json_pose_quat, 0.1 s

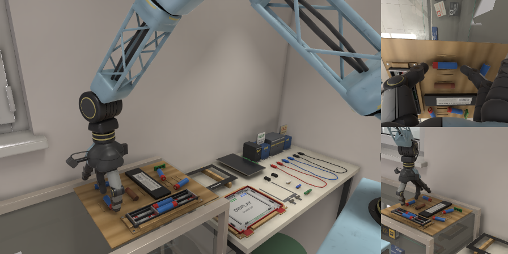R 728 234 37, 3 0 -100, 99 -14 3, 77, tips 0 -51 176, 30 125 157, 0 49 178, -30 125 157. Camera 106 544 465, 65 -69 -31, -73 -69 1
{"arm": {"position": [0.728, 0.234, 0.037], "rotation": [0.010, 0.756, 0.654, 0.009], "gripper": 0.077, "thumb": [0.000, -0.051, 0.176], "index": [0.030, 0.125, 0.157], "middle": [0.000, 0.049, 0.178], "ring": [-0.030, 0.125, 0.157]}}

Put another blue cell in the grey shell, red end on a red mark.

{"arm": {"position": [0.728, 0.234, 0.031], "rotation": [0.010, 0.756, 0.654, 0.010], "gripper": 0.076}}
